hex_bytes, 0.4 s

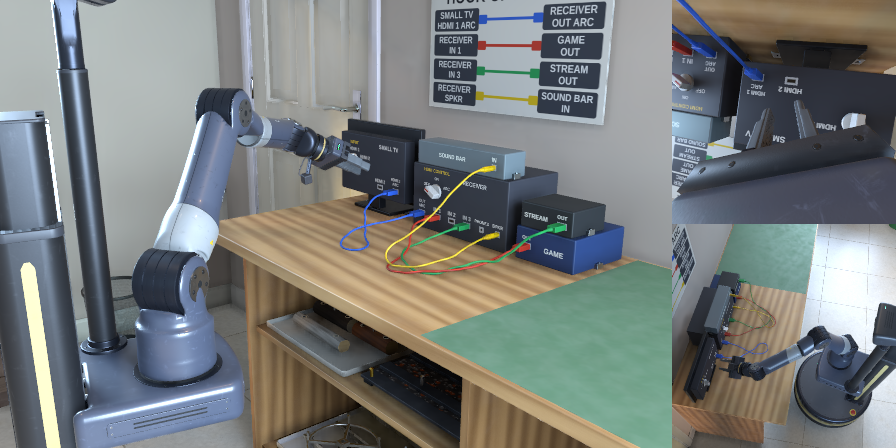R 61 343 1760, 82 46 34, -53 39 75, 32. Base. Camera 478, 0 27 96, 100 1 0

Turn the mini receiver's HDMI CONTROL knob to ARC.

A003FC936A048C44EFB5B800800800
